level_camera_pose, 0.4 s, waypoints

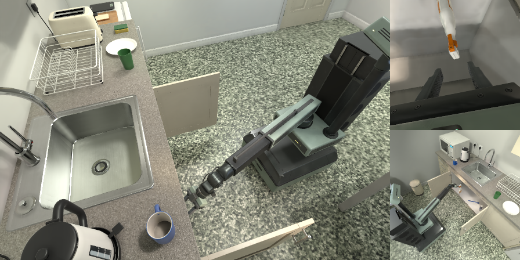R -114 1125 337, -69 60 -40, 50 0 -86, 56. Camera 1473, -3 79 61, 100 4 0
R472781334431560460550500414056

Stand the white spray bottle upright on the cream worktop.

R472792334430559459550500414056
